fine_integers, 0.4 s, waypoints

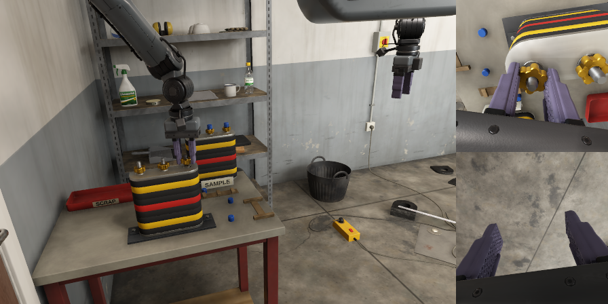R 360 -300 348, 0 0 -100, 65 -76 0, 76. L 207 436 227, 0 0 -100, 14 99 0, 31. Base. Camera -668 359 573, 93 -5 -36, -7 -100 -5
35978,-30018,34824,-29433,-10960,-54,7588,20657,43633,22671,2264,31292,0,3091,0,0,0

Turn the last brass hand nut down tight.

35970,-30038,34884,-29405,-11072,-152,7588,20570,43707,22718,16068,26992,30,0,19,-37,1
